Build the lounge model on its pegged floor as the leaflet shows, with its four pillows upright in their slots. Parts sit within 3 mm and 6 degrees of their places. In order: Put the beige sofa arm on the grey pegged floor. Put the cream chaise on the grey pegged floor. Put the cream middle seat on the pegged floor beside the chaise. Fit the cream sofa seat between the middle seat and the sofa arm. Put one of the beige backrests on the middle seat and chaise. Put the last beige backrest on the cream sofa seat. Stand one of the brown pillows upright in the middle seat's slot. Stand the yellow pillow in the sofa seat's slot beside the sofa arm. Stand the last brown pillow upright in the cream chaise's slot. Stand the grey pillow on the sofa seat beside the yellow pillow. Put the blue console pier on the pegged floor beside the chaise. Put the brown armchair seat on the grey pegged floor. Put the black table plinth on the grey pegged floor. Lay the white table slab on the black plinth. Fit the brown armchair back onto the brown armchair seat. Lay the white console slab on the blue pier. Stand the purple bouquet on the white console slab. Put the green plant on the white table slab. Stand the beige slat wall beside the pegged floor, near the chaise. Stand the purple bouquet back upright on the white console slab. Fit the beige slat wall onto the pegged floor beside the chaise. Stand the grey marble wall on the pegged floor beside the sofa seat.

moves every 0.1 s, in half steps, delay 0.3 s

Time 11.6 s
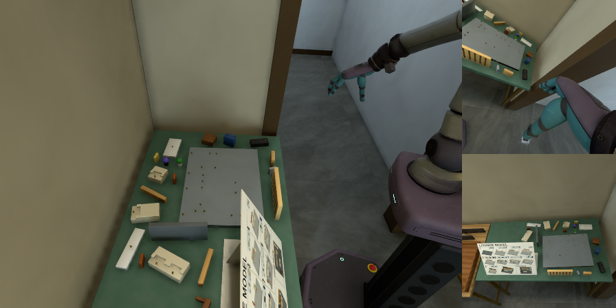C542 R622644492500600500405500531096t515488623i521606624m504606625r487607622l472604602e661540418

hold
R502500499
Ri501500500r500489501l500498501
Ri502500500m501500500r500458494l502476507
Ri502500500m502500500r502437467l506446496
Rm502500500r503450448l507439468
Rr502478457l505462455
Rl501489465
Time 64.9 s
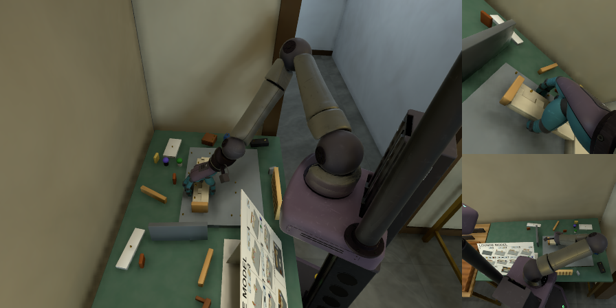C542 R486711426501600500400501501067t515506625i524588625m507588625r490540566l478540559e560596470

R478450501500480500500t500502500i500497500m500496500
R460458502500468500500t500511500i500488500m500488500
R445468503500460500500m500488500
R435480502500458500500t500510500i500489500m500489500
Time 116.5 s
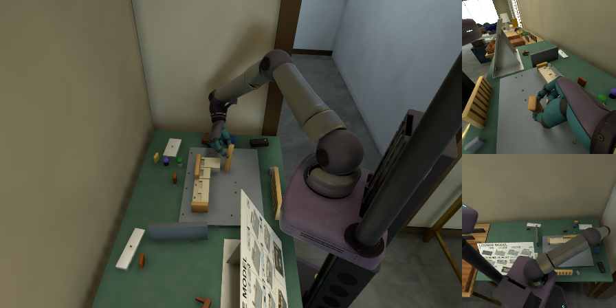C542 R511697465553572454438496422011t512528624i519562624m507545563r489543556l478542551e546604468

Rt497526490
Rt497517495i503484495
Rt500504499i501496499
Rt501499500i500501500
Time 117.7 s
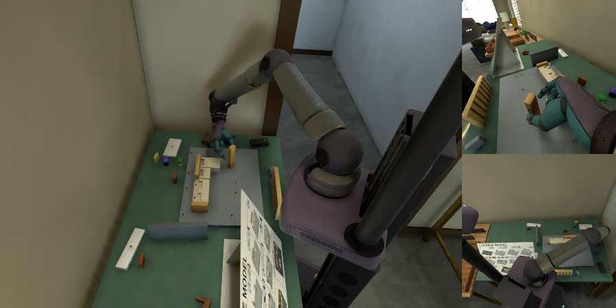C542 R512698465553572455437497422027t519518624i515576625m507544568r490541560l478540555e546604468

Rr500500502
Rt499500500r500500502l500500502
Rm500500501r500500502
hold
Rr500499501
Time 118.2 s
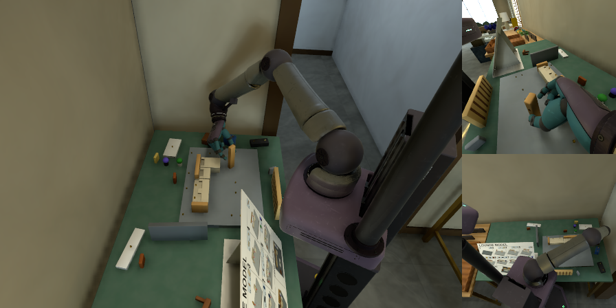C542 R512698465553572455437497422026t516518624i515575625m507544574r490541564l479539559e546604468

R502494499
R502480499
R500462497
R500442497
R502430499
R502426499
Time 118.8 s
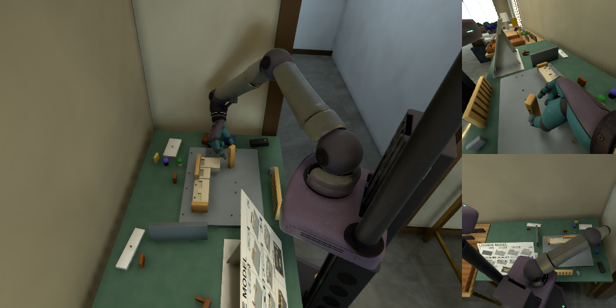C542 R512696465553572455438497422026t515518624i515575625m507544574r490540566l478539560e546603468

R502432499
R500446497
R500460497
hold
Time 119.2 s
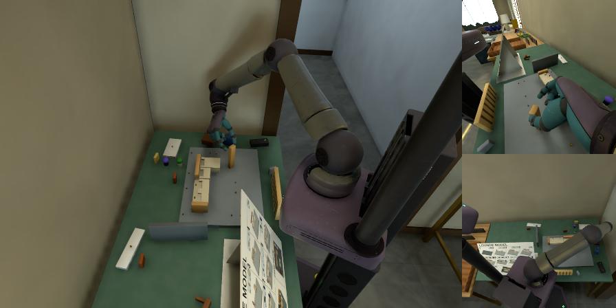C542 R512684465553572455437497422026t515518624i515575625m507544574r490540566l478539560e549595466

hold
hold
hold
Rt500498501i500503501m500500502
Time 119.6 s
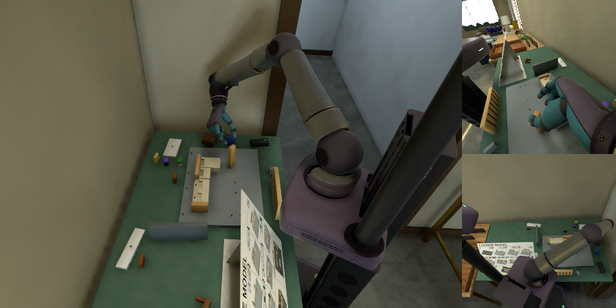C542 R511678465553572455438497422026t515518624i515575625m507544574r490540566l478539560e550590464

Rt500491502i502512502m499502516
Rt500480501i504520501m498518537
Rt500476499i506521499m499549546
Rt500479497i506518497m501557531
Ri505511498m502539511
Rm501520501
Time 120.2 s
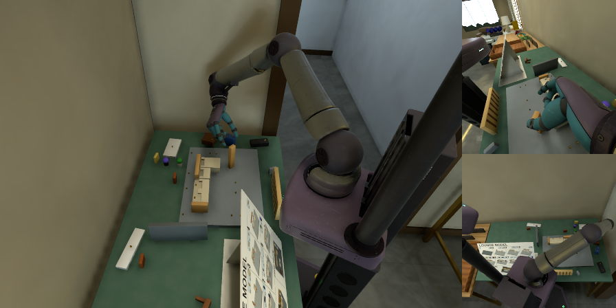C542 R511678465553572455437497422053t515504626i518591627m505552604r490540566l478539560e550590464

hold
Rt500502501i500497501m500497500
R505496496501502502500t500511501i500486501m500489499
R510492493504504505500i500486501m500489500
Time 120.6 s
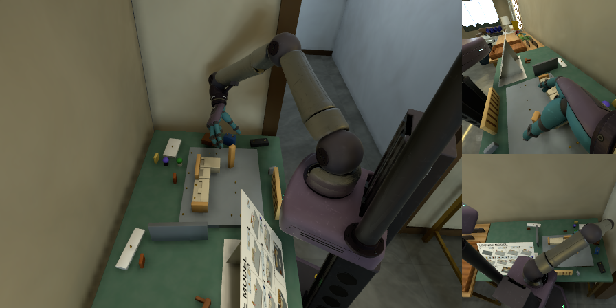C542 R511678465553572455437497422096t515488623i524606624m506604626r490540566l478539560e550590464

R511490492507512510500t500513501i500489500m500488500
R510492493513518515500i500490499m500488500
R508496497518526519500i500489500m500488500
R508498497521530519500t500503498i500489500m500488500
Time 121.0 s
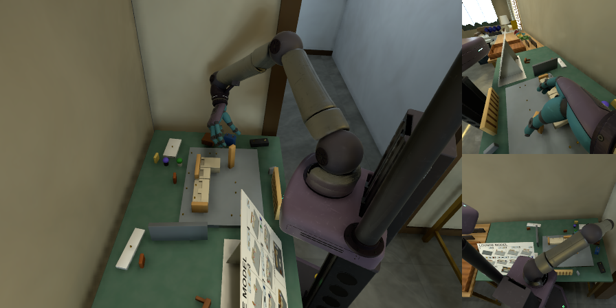C542 R512677465551573455436497423081t515497624i524592626m506594625r490540566l478539560e551589464

R508498497522532521500t500507499i500490500m500489500
R506498495525532521500t500510500i500495500m500495500
R506498495527532520500t500511500i500496500m500497500
R506498495527532517500t500501500i500499500
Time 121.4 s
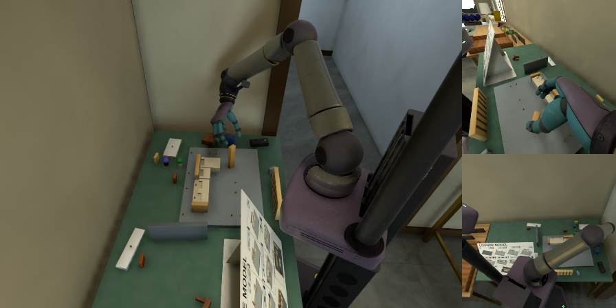C542 R513677464536582456425497434058t515506625i524579626m506578625r490540566l478539560e559580462

R506498495527532517500t501508499i500493499m500494499r500500499l501501498
R505498494529532516500t500504500i500499500m500499500r500500501l501500500
R505498494529532513500t500505500m500501500r500500501
R505500494530532511500l500500501
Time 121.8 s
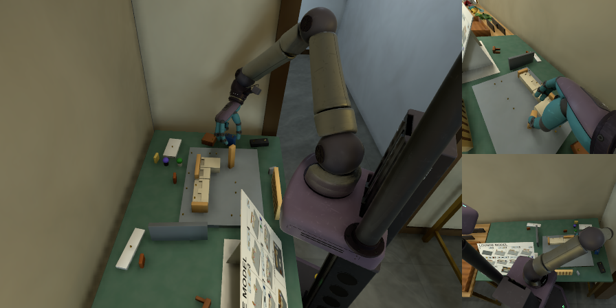C542 R513677464518592465414497449044t515514625i524574625m506573625r490540566l478539560e569570457

R504500495530532511500
R504500495531532509500
R504500492531532509500
R504500492532532507500
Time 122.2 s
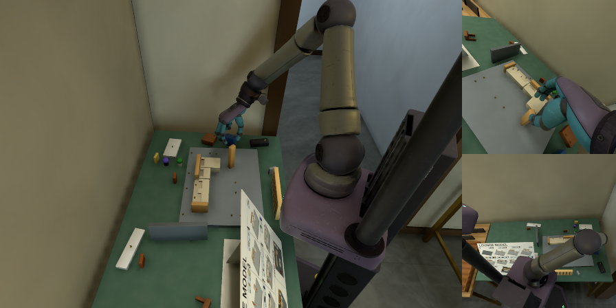C542 R513678464505598480406498466038t515520624i524573625m506573625r490540566l479539560e576562451

R504500492532534504500
R503502493533534501500
R501504492532532499500
R503504493532532499500
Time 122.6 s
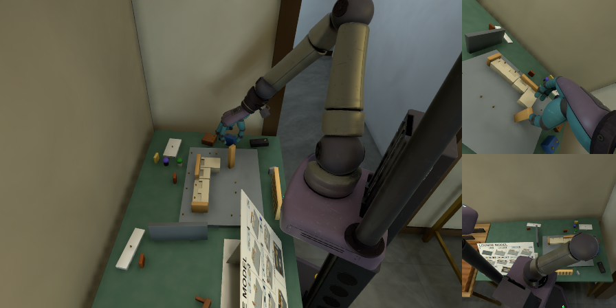C542 R513678464498600499401497486038t515520624i524573625m506573625r490540566l479539560e584557445

R503502493532532497500
R502500496532534497500e561578557
R498498497534534495500
R496500498533534494500
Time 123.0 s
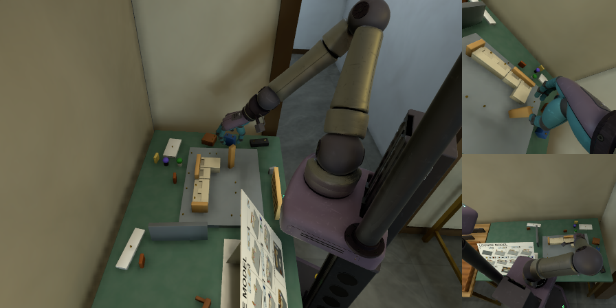C542 R513679463500598518400499505038t515520624i524573625m506573625r490540566l479539560e596560447

R495500496533532491500e443534544
R496502495532532489500
R496504495531532488500
R496504495531534485500
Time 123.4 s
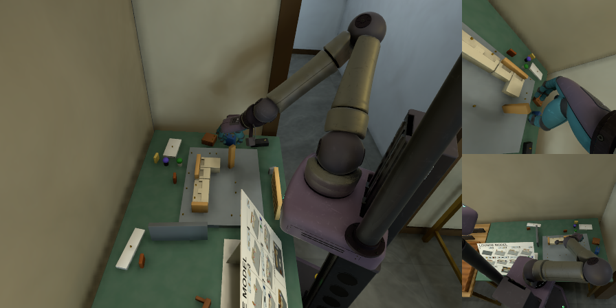C542 R513679464509593536403499526038t515520624i524573625m506573625r490540566l479539560e602571456

R495506496530534483500
R495504496530534483500e369528513
R495504496529534482500
R496504498528534480500
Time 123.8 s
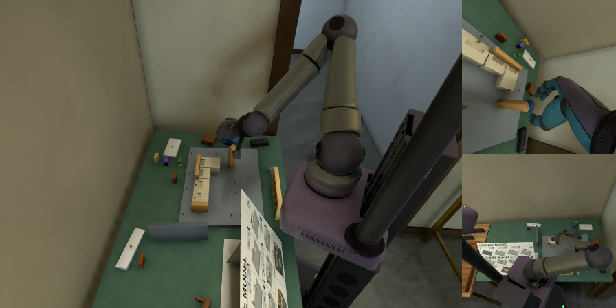C542 R513679464524584549410500544038t515520624i524573625m506573625r490540566l479539560e586575462

R496506498525530480500
R496504498522528482500
R499506498517522486500e432532495
R500508500510514490500
